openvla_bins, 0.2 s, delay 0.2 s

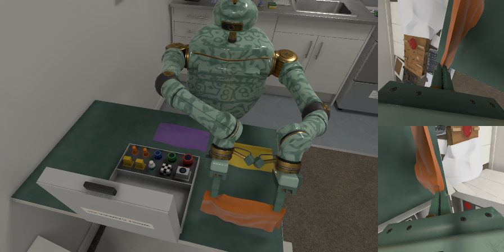R 79 205 730, -14 96 25, -18 22 -96, 2. L 260 238 698, -12 96 25, 19 -22 96, 2. Base. Camera 798, 1 -73 -69

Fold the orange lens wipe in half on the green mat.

128 128 129 128 128 128 0 128 128 129 128 128 128 0 128 128 128
